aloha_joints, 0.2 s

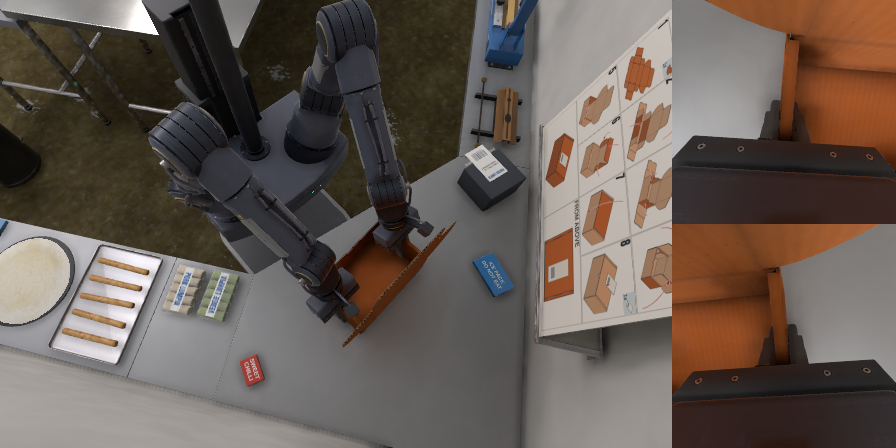R joints -35 35 -29 107 -14 24 17, 518 -134 28, 37 3 -93, 7 -100 0, 10. L joints -47 39 -32 108 -18 26 39, 495 84 26, 36 3 -93, 7 -100 -1, 10. Torso joints 406. Base. Camera 649 -256 948, -32 26 -91, 66 75 -2
[-0.818, 0.679, -0.566, 1.887, -0.321, 0.458, 0.677, 0.09, -0.614, 0.607, -0.510, 1.873, -0.244, 0.411, 0.297, 0.09, 0.406, 0.000, 0.000, 0.000]

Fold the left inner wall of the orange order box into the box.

[-0.820, 0.677, -0.568, 1.895, -0.326, 0.435, 0.677, 0.25, -0.615, 0.610, -0.511, 1.876, -0.244, 0.406, 0.299, 0.26, 0.406, 0.000, 0.000, 0.000]
